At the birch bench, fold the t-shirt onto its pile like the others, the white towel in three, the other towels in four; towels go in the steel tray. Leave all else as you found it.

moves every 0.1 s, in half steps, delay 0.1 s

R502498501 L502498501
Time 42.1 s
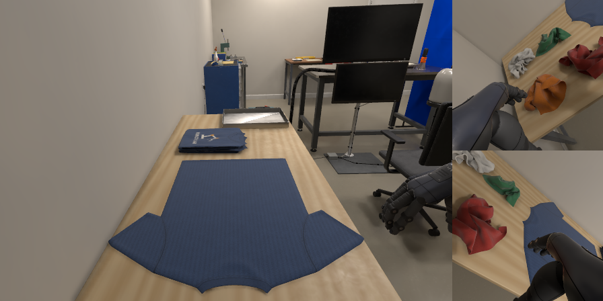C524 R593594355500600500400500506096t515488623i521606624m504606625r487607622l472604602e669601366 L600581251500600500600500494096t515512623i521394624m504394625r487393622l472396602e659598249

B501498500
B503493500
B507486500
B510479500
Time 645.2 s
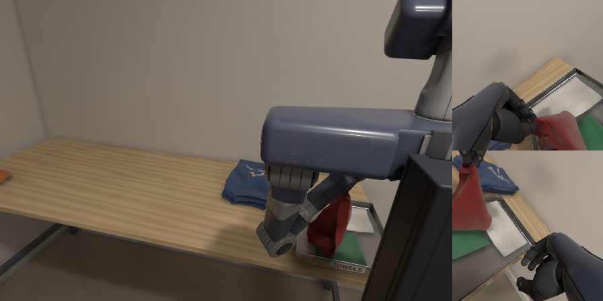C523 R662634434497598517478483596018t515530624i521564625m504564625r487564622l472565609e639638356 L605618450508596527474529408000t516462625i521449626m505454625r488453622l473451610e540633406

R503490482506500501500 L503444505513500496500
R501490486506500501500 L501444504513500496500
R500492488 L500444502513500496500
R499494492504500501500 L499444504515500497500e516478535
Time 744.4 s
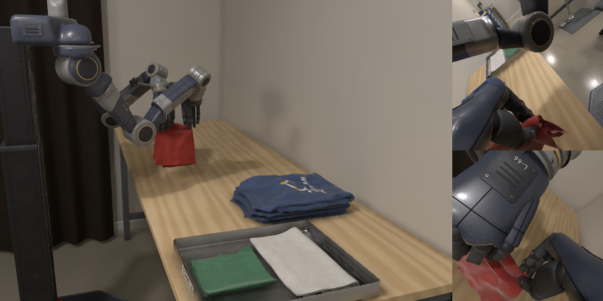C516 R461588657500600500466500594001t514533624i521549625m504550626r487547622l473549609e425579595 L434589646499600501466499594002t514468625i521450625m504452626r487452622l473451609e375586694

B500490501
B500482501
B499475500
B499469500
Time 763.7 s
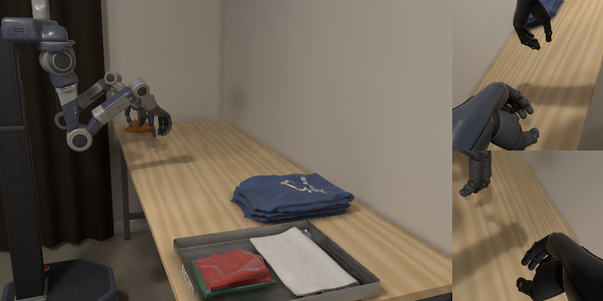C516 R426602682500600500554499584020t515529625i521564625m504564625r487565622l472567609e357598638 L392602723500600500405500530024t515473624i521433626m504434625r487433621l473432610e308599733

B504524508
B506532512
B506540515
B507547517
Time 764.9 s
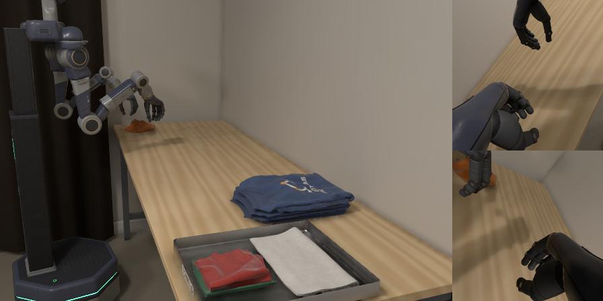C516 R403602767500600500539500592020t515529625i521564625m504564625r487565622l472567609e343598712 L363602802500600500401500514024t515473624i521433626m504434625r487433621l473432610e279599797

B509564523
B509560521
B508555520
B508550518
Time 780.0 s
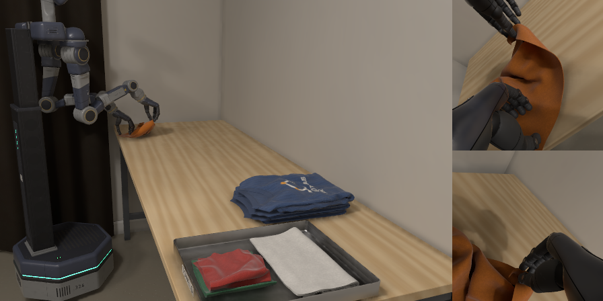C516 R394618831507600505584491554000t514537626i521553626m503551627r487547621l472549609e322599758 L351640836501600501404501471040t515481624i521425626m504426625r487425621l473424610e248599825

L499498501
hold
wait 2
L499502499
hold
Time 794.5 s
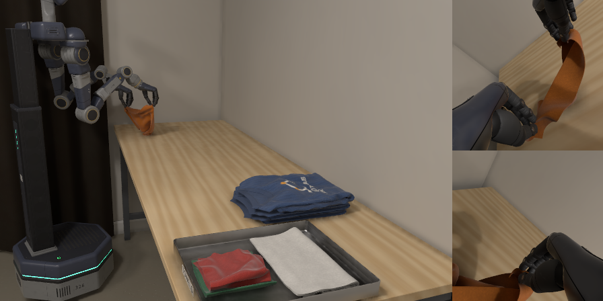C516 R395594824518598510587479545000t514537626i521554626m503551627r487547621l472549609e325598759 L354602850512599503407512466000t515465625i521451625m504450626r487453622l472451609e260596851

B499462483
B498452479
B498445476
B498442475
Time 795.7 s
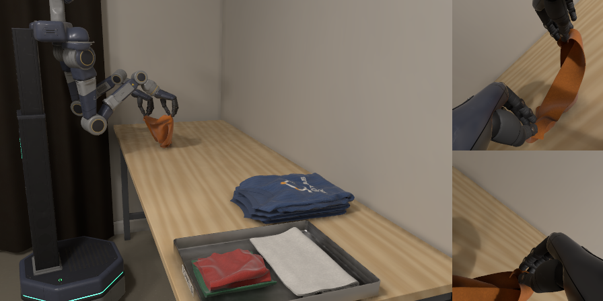C516 R432595753519598507593479529000t514537626i521553626m503551627r487547621l472549609e350598704 L395602785512599502402512482000t515465625i521451625m504450626r487453622l472451609e301596805

B513487493
B521477489
B529468484
B535460481
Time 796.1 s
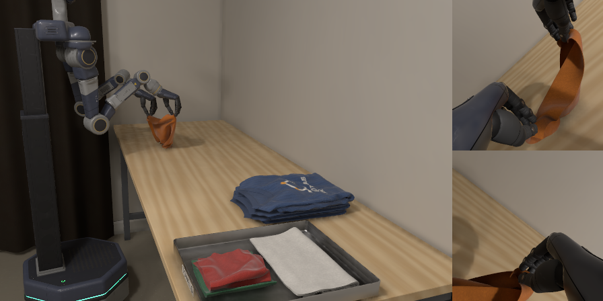C516 R440594749520598506594479527000t514537626i521553626m503551627r487547621l472549609e361598698 L405602782513599500402512485000t515465625i521451625m504450626r487453622l472451609e317596801

B539456479
B540455478
B539455478
B537458480
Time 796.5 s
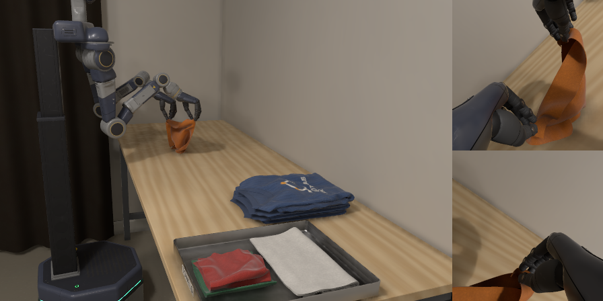C516 R468595728520598505596479521000t514537626i521553626m503551627r487547621l472549609e384598683 L434602764512599500401512492000t515465625i521451625m504450626r487453622l472451609e346596790

B534463482
B528469484
B521476488
B513485493
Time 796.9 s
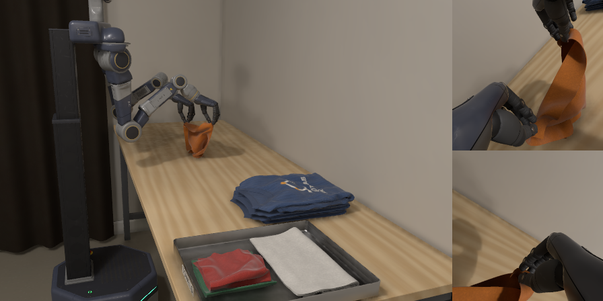C516 R487595711520598504597480515000t514537626i521553626m503551627r487547621l472549609e400598672 L456602748511599500401511497000t515465625i521451625m504450626r487453622l472451609e367596780

hold
hold
hold
hold
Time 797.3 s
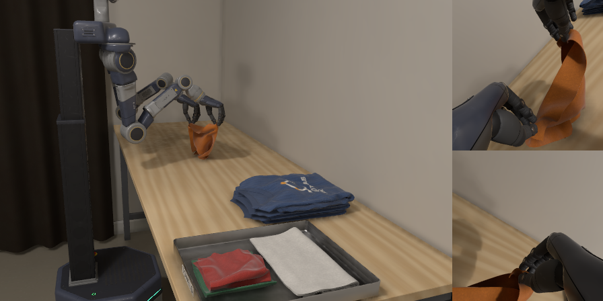C516 R489594709521598503597479515000t514537626i521553626m503551627r487547621l472549609e401598671 L458602746512599499401512498000t515465625i521451625m504450626r487453622l472451609e368596779

hold
hold
hold
hold
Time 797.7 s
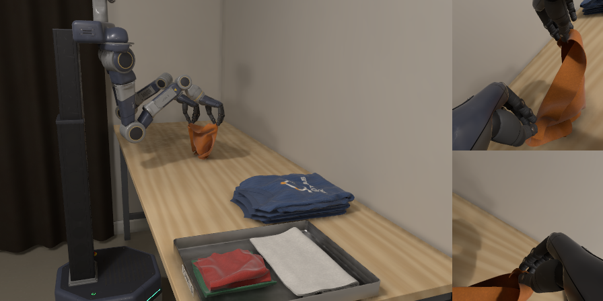C516 R490595709520598503597479515000t514537626i521553626m503551627r487547621l472549609e401598671 L459602746512599499401512498000t515465625i521451625m504450626r487453622l472451609e369596779

hold
hold
hold
hold
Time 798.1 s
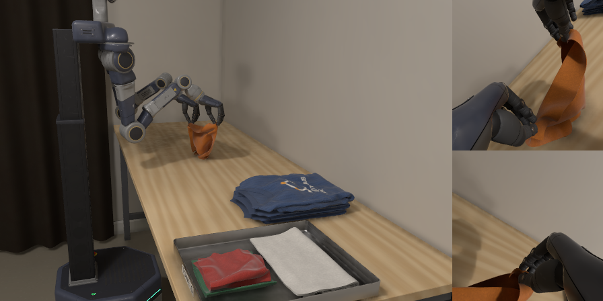C516 R489594709521598503597479515000t514537626i521553626m503551627r487547621l472549609e401598671 L458602746512599499401512498000t515465625i521451625m504450626r487453622l472451609e369596779

R499480499500502497500 L506474506501502496500
R497460500500504494500 L510450512500504492500
R497452500501506493500 L512440517500504489500
R497452500501506493500 L512442517501504490500
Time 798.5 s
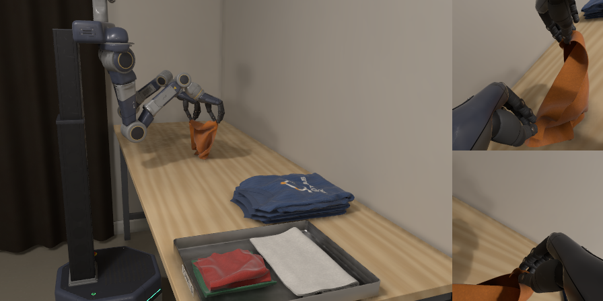C516 R489589709523597503596477513000t514537626i521553626m503551627r487547621l472549609e403597674 L460595748516599499401516499000t515465625i521451625m504450626r487453622l472451609e373594783

R497454500500506494500 L513442515501504490500
R499454499500506494500 L513442515500504489500
R499454499500506494500 L513442518500504489500
R500454500501504493500 L515444519501502490500e531476532
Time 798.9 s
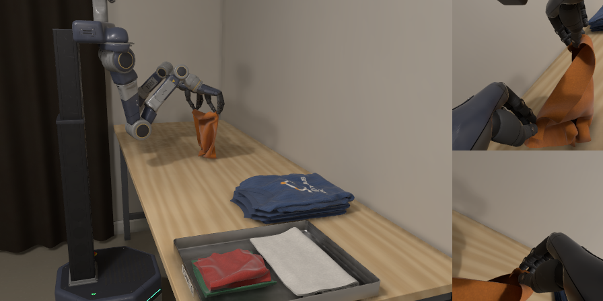C516 R490579709528596502596472508000t514537626i521553626m503551627r487547621l472549609e408596679 L464582752524597499403524502000t515465625i521451625m504450626r487453622l472451609e380590789

R501454501500504492500 L516448524501502490500e528476532
R503454500500504492500 L519450526500502489500e522478526
R503456500500504492500 L521450528498502490500
R504456501500504492500 L519450529498502490500
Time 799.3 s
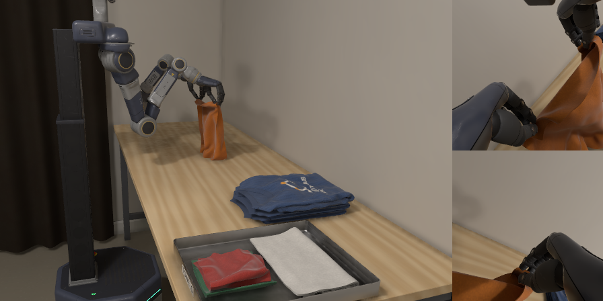C516 R491569709534594502594466505000t514537626i521554626m503551627r487547621l472549609e412593683 L468571757531595499405531504000t515465625i521451625m504450626r487453622l472451609e386585795

R504456501500504492500 L519450529500502489500
R504456501500504492500 L519450529500502489500
R504454501500506492500 L519450529500502489500
R503458500501504493500 L519454526500502489500
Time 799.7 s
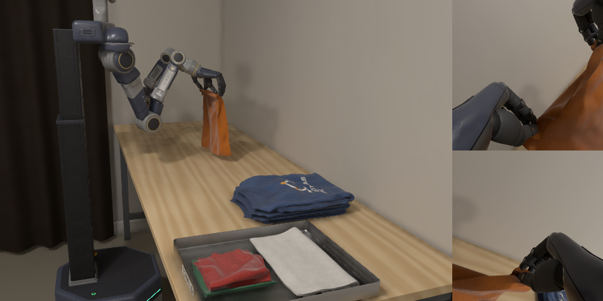C516 R492559710539592501592461502000t516537626i521555627m503551627r487547621l472549609e417590688 L473560764538592497408538506000t515465625i521451625m504450626r487453622l472451609e389580800

R501474499501502496500 L512472517
L502490507
hold
hold
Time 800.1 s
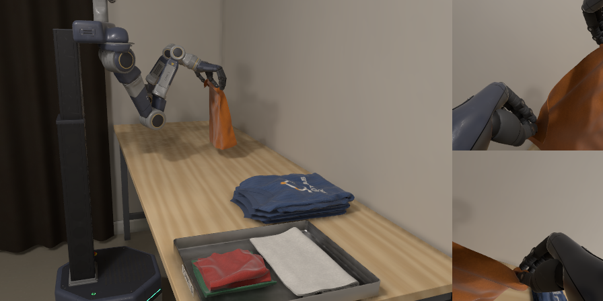C516 R493555711542591500591458500000t517537626i521555627m503550627r487547621l472549609e419588690 L476555767542591497409542506000t515464625i521451625m505453624r487453622l472451609e390579801

hold
hold
hold
hold
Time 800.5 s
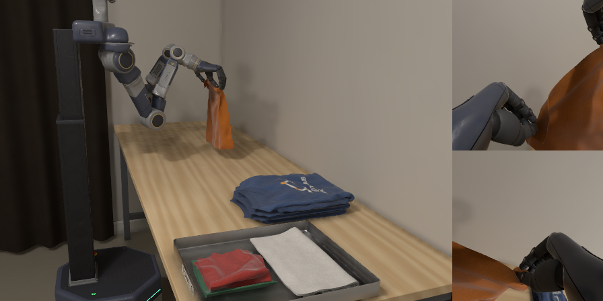C516 R493555711542591500591458500000t517537626i521555627m503550627r487547621l472549609e419588690 L476555767542591497410542506000t515464625i521451625m505453624r487453622l472451609e390579801

hold
hold
hold
hold
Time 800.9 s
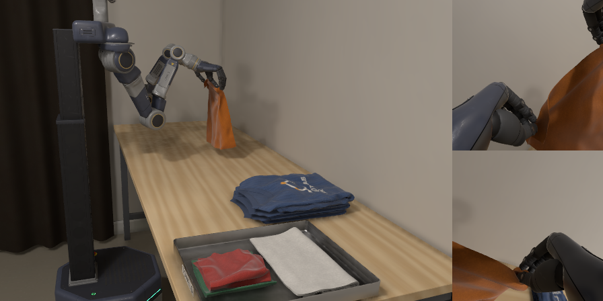C516 R493555711542591500591458500000t517537626i521555627m503550627r487547621l472549609e419588690 L476555767542591497410542506000t515464625i521451625m505453624r487453622l472451609e390579801

hold
hold
hold
hold
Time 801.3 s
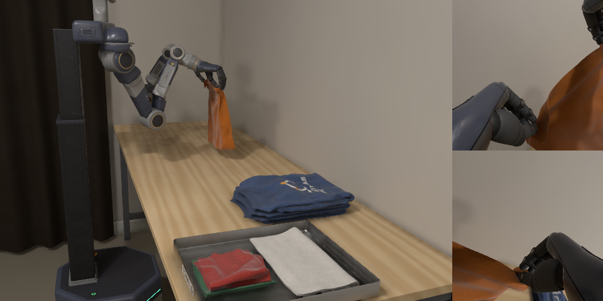C516 R493555711542591500591458500000t517537626i521555627m503550627r487547621l472549609e419588690 L476555767542591497410542506000t515464625i521451625m505453624r487453622l472451609e390579801

hold
hold
hold
hold
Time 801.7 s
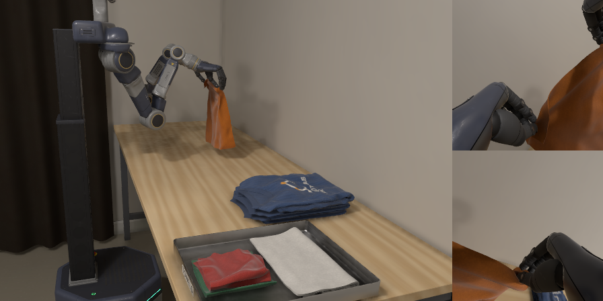C516 R493555711542591500591458500000t517537626i521555627m503550627r487547621l472549609e419588690 L476555767542591497410542506000t515464625i521451625m505453624r487453622l472451609e390579801

hold
hold
hold
hold
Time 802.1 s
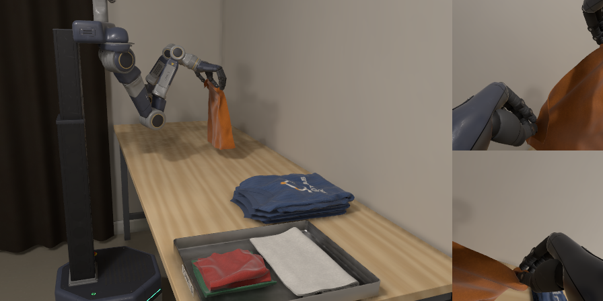C516 R493555711542591500591458500000t517537626i521555627m503550627r487547621l472549609e419588690 L476555767542591497410542506000t515464625i521451625m505453624r487453622l472451609e390579801

hold
hold
hold
hold
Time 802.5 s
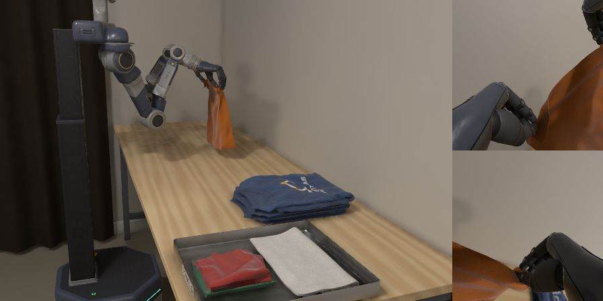C516 R493555711542591500591458500000t517537626i521555627m503550627r487547621l472549609e419588690 L476555767542591497410542506000t515464625i521451625m505453624r487453622l472451609e390579801

hold
hold
R528502505500504497500 L527502509500498497500
R557504515498506496500 L556502517
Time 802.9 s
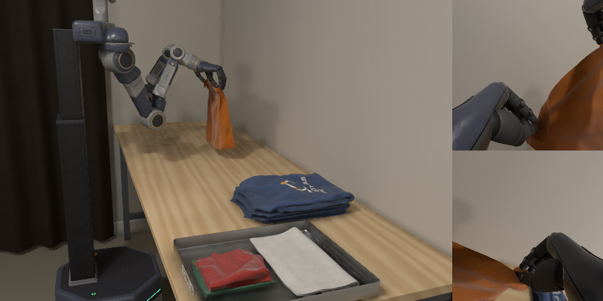C516 R493555711542591500591458500000t517537626i521555627m503550627r487547621l472549609e419588691 L476555767542591497410542506000t515464625i521451625m505453624r487453622l472451609e391579801

R568506518498508496500 L567504522500500497500e519482507
R570504516500508494500 L568506521501500496500e517482508
R567504517500508494500 L564504519500500494500
R564506517500508494500 L560504518500500494500
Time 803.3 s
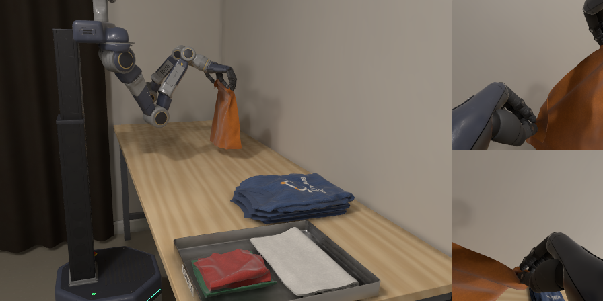C516 R508556716545589497589455495000t517537626i521555627m503550627r487547621l472549609e424584693 L491556772544590497411545506000t515464625i521451625m505453624r487453622l472451609e395575802

R560508515500508494500 L557506518500498494500
R557510515500508494500 L556510517501498496500
R553514514500508494500 L553514517501500496500
R548516513500508494500 L549518516500500494500
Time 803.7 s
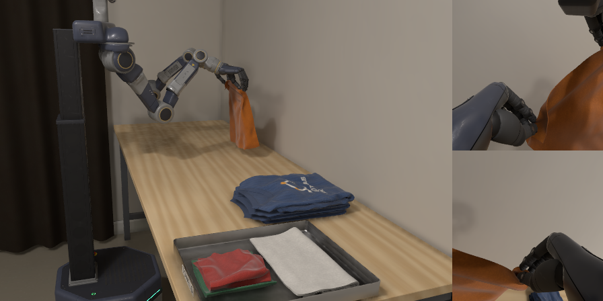C516 R522557720547588494587452490000t517537626i521555627m503550627r487547621l472549609e428580695 L504557776547588497412547505000t515464625i521451625m505453624r487453622l472451609e399572802

R543520510500508494500 L540520513
R534522508500506494500 L531522510501500496500
R521526504500504497500 L520524505
R511528500500504497500 L510528501
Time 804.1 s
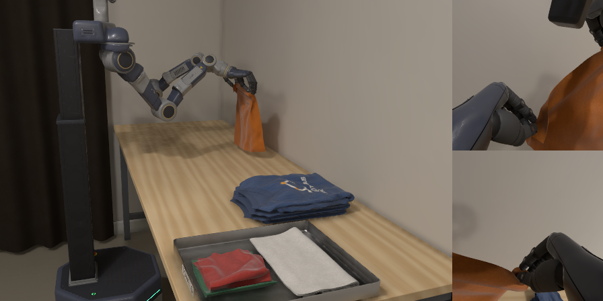C516 R530562723550586491585449485000t517537626i521555627m503550627r487547621l472549609e430579696 L513562779550587496413550506000t515464625i521451625m505453624r487453622l472451609e401572800

R503532497500504497500 L500532500
R496534496500504497500 L494534497
R484536493499504499500 L483536495e479520496
R474540489499504499500 L473538491e473524496
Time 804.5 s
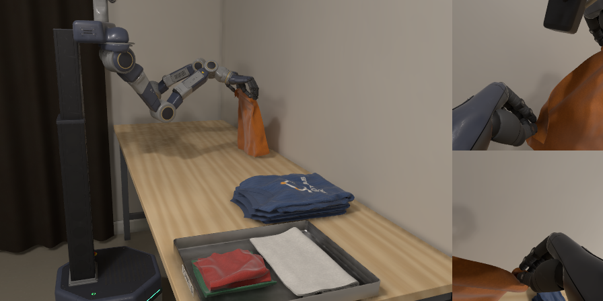C516 R531569723551586489584448483000t516537626i521555627m503550627r487547621l472549609e427582693 L513569779550587497414550506000t515464625i521451625m505453624r487453622l472451609e397576799

R464542485500504497500 L463540490
R457542484500504497500 L457542487500500503500
R456542483499504499500 L456542486
R456544483500504500500 L456544486
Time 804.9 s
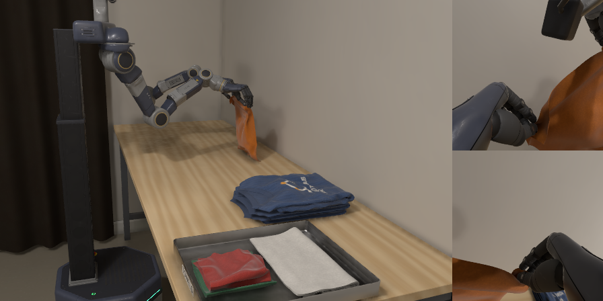C516 R523578720552585488582447480000t517537626i521555627m503550627r487547621l472549609e419589688 L505578777549587497413549506000t515464625i521451625m505453624r487453622l472451609e389584796

R454546484500504500500 L453546486500500503500
R450548483499504499500 L451546484502500504500
R447548480499506499500 L447546483500500506500
R446548479 L444546483500500506500
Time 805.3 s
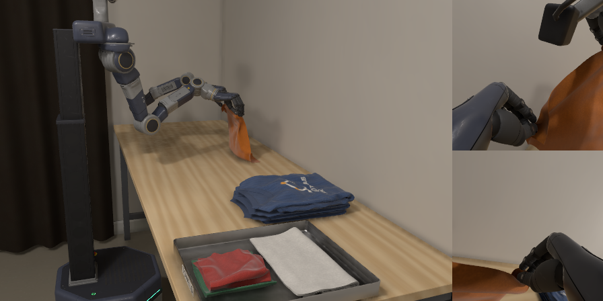C516 R513589717552584486581446478000t517537626i521555627m503550627r487547621l472549609e410595680 L495589773547588497412548506000t515464625i521451625m505453624r487453622l472451609e377591789

R444548480499504499500 L443546482502500507500
R444548480499504499500 L443548482502500507500
R444550480500504500500 L444548483500500506500
R444550480500504500500 L444548483500500506500
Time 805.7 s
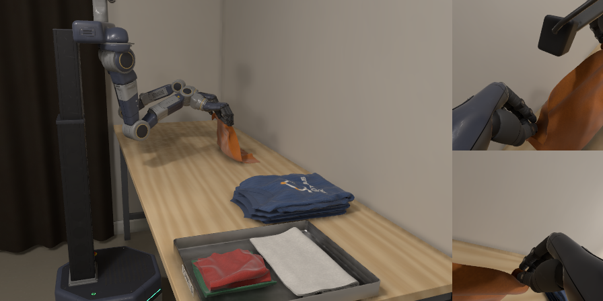C516 R501599713553584484580445476000t517537626i521555627m503550627r487547621l472549609e401598671 L483599769544590497410544506000t515464625i521451625m505453624r487453622l472451609e365597777

R443548479499504499500 L444548483502500507500
R443550479499504499500 L444546480502500507500
R444550480 L444546480502500507500
R444550480500502500500 L444548483502500507500
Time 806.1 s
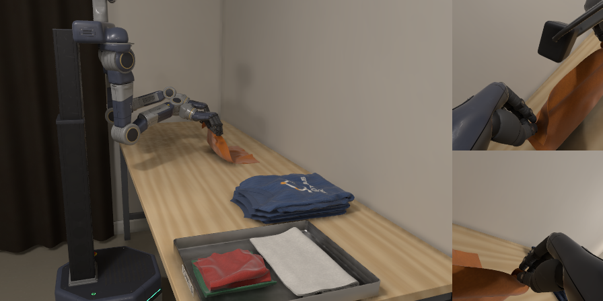C516 R489610708553583482579444474000t517537626i521555627m503550627r487547621l472549609e393599661 L471610765540592497408540505000t515464625i521450625m505453624r487453622l472451609e353599758

R444548480499502499500 L444548483502500507500t502488496
R446548482499504499500 L444546483500500506500e464478410
R446546485 L446544482499502507500e468474423
R449542484500502500500 L450542483500500508500e470476444
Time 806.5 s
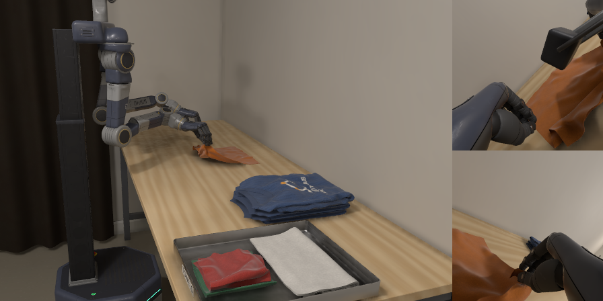C516 R477621704553582481578443472000t516538626i521555627m503550627r487547621l472549609e387599652 L459620762535593498407535505000t514460624i521451625m505452624r487453622l472451609e345595738

R453538486500502500500 L453538483502500507500e465480470
R454536487499502501500 L453536486502500507500i500504498m500500499r500496500l500496500e460484490
R454534487499504501500 L454534487500500506500e459486497
R453536486 L456534486500500506500e460486498
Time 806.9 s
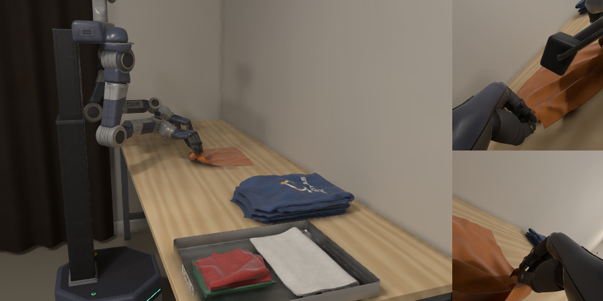C516 R467629701553582480577443471000t516538626i521555627m503550627r487547621l472549609e385598647 L449629758531595498405531506000t514460624i521451625m505452624r487451622l472450609e336591734

R453534486500502500500 L456534486502500507500t501495499i499503499m499500500e463484498
R457532487500502500500 L459532486502500507500t501499500i500502500m500500501
R474520492 L473520491
hold
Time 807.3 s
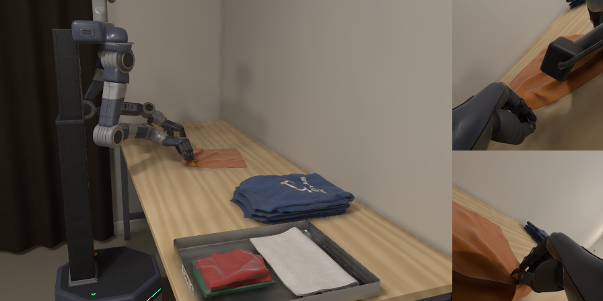C516 R458636698553582479577443470000t516538626i521555627m503550627r487547621l472549609e384597643 L440636755526596499404526506000t514460624i521450626m504451625r487449622l472447609e329587732

L499500501499500501500
Lt501497499i499502499
L500498500
hold
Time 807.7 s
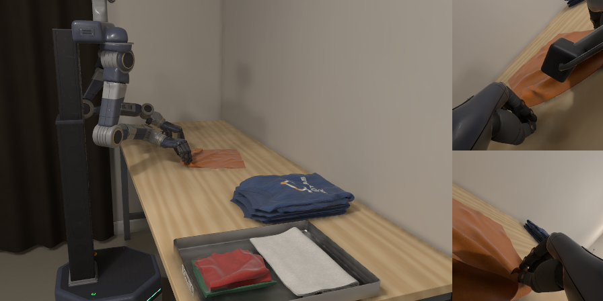C516 R457637698553582479577443470000t516538626i521555627m503550627r487547621l472549609e384597643 L439636755526597498404526506000t514460624i521450625m504451625r487449622l472447609e330588732

hold
L504494498503514503500t501499500i500500499m500498500r500498500l500498500
L511488497503526506500t501507501i500489502m500493500r500492500l499494500
L516484498502530507500t501516501i501481502m499482501r500482500l499486500
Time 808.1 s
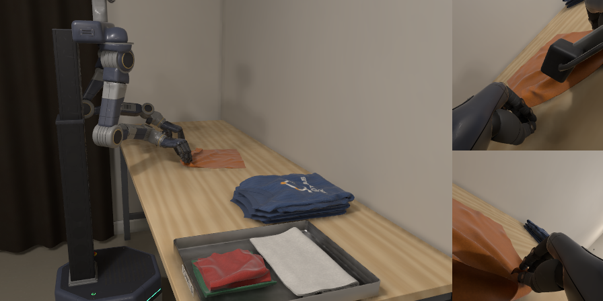C516 R457637697553582479577443470000t516538626i521555627m503550627r487547621l472549609e384597643 L440635755524597498404524513000t514460624i521449625m504450625r487448622l472446609e332590736

L516486498503530508500t500518500i500480501m500479501l500482500
L514486497503530508500i500486500m500485500r501490500l501485500
L514486497502530507500i500494498m500492499r500493500l501491500
L514486497503530506500t500502500
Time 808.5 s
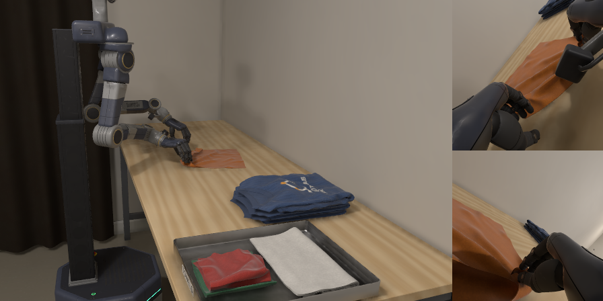C516 R457637698553582479577443470000t516538626i521555627m503550627r487547621l472549609e384597643 L444632754518598495408518535034t515478624i521428627m504429626r488431622l472428610e340596746

L515486495504530507500i500500499
L514486494503530508500r500499500
L515488495502532507500
L517492494503530506500
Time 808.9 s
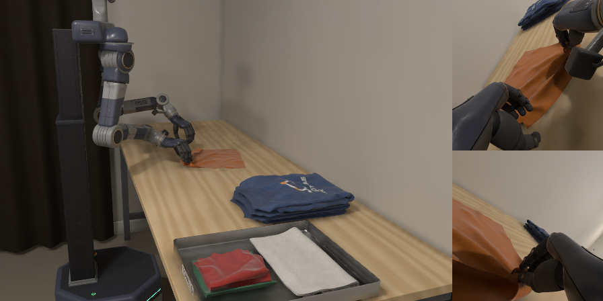C516 R457637698553582479577443470000t516538626i521555627m503550627r487547621l472549609e384597643 L447630753511599494418512556036t515479624i521428625m504428625r487427622l472426610e351599756

L517496494503530506500
L518500492504530504500
L521504490504530504500
L521506490504530504500
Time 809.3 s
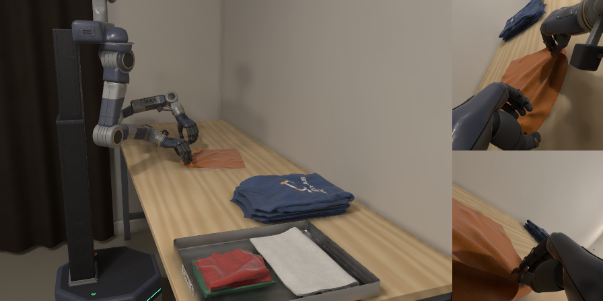C516 R457637698553582479577443470000t516538626i521555627m503550627r487547621l472549609e384597643 L451630752506600495433507573036t515479624i521428625m504428625r487427622l472426610e361599765

L522506491506530503500
L520506491504530501500
L517508491503530503500
L513512493503522503500
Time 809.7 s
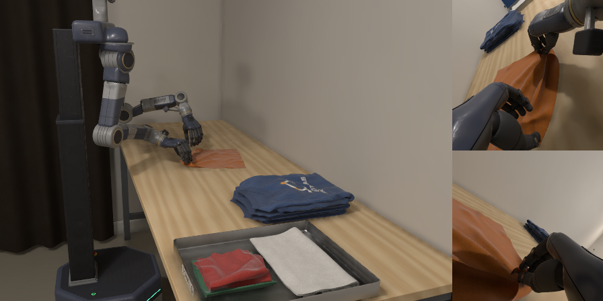C516 R457637698553582479577443470000t516538626i521555627m503550627r487547621l472549609e384597643 L456631750502600498451503587036t515479624i521428625m504428625r487427622l472426610e372597772

L510516495501512501500
L503520497500508500500
L501520499501506499500
L499512499
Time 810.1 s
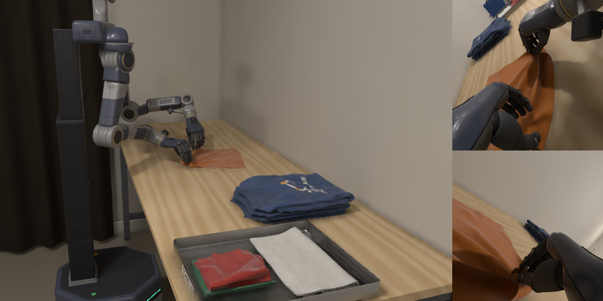C516 R457637698553582479577443470000t516538626i521555627m503550627r487547621l472549609e384597643 L458635749501600499460501592036t515479624i521428625m504428625r487427622l472426610e375596774

L499504499500500500500
hold
hold
L499506501
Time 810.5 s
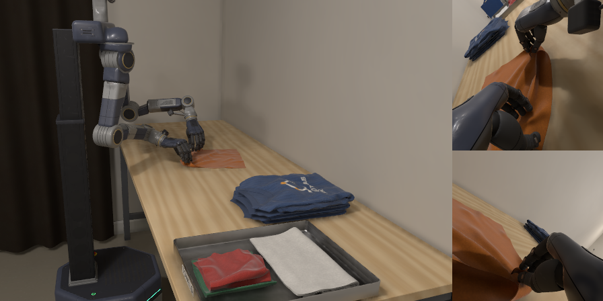C516 R457637698553582479577443470000t516538626i521555627m503550627r487547621l472549609e384597643 L458637749501600499461501592036t515479624i521428625m504428625r487427622l472426610e375596774

L500512503
L501514501
L501512501
hold
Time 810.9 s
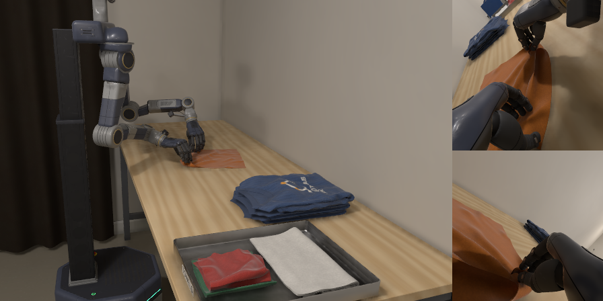C516 R457637698553582479577443470000t516538626i521555627m503550627r487547621l472549609e384597643 L458639750501600499461501592036t515479624i521428625m504428625r487427622l472426610e375596774

L499502499
hold
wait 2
L497500500
L497502500
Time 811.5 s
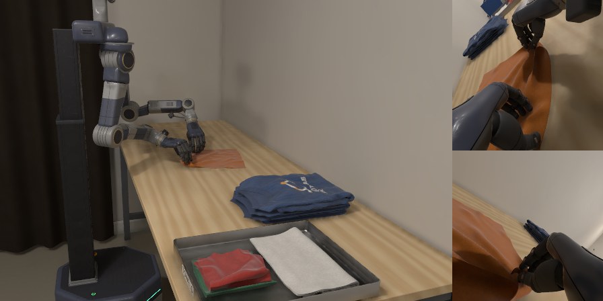C516 R457637698553582479577443470000t516538626i521555627m503550627r487547621l472549609e384597643 L458640750501600499461501592036t515479624i521428625m504428625r487427622l472426610e375596774

L497504500
L499506499
L499506499
Lm500500501
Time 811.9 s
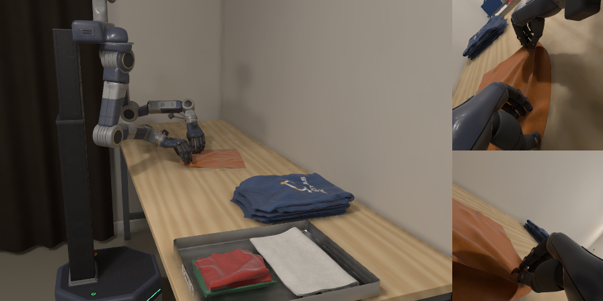C516 R457637698553582479577443470000t516538626i521555627m503550627r487547621l472549609e384597643 L458641750501600499461501592036t515479624i521428625m504428625r487427622l472426610e375596773

L499506501
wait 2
Li500499500
hold
Lm500499501
hold
Lt500495500i500504500m500504501r500505500l500504500
hold
L497506500t500495500i500504500m500505500r500505500l500504500
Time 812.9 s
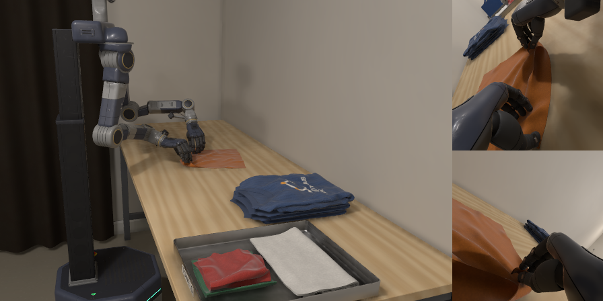C516 R457637698553582479577443470000t516538626i521555627m503550627r487547621l472549609e384597643 L458640750501600499461502592031t515476624i521430625m504430625r487431622l472429610e375596774

Lt500495500i500504500m500505500r500505500l500505500
Lt500496500i500504500m500505500r500505500l500505500
Lt500496500i500504500m500505500r500505500l500506500
Lt500495500i500504500m500504500r500506500l500506500
